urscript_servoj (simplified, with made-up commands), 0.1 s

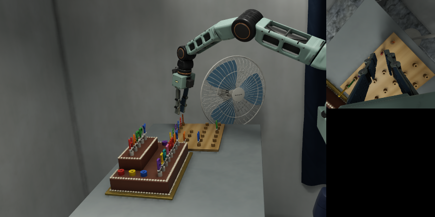R joints 15 59 -26 58 27 54 -10, 669 -326 116, 20 -11 -97, -49 -87 0, 24. Torso joints 441. Base. Camera 302 1108 539, 29 -92 -27, -96 -28 -8
servoj([0.2565, 1.0344, -0.4515, 1.0099, 0.4636, 0.9455, -0.1735])
rq_move(211)
set_torso([0.441])
set_base([0.000, 0.000, 0.0000])

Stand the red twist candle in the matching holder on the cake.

servoj([0.2597, 1.0344, -0.4457, 1.0220, 0.4656, 0.9201, -0.1893])
